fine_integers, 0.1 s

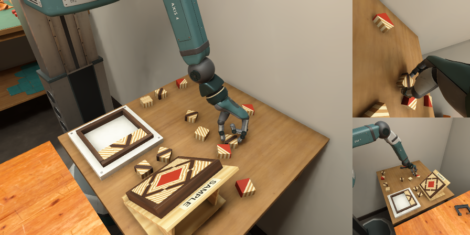R 686 117 27, 18 -27 -94, 82 57 0, 21, tips 15 22 125, 15 72 125, 7 44 74. Base. Camera 913 -381 575, -51 54 -67, 73 68 0
68562,11679,2694,13185,25127,-2277,2107,1479,2191,12467,1480,7232,12545,665,4365,7433,0,0,0

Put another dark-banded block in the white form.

68583,11695,2592,13182,25122,-2269,583,1575,2851,12332,1575,6612,12453,665,4365,7183,4,0,-3
